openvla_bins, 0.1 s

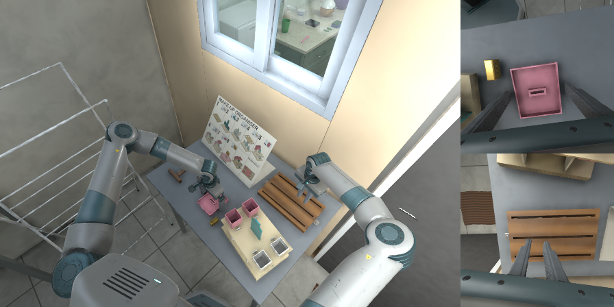R 321 194 1074, 2 61 79, -56 -65 52, 27. L -86 226 1180, 2 62 79, -69 -56 46, 126. Base. Camera 1088, -2 -62 -79

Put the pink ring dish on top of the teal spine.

128 128 128 128 128 128 55 128 128 128 128 128 128 250 128 128 128
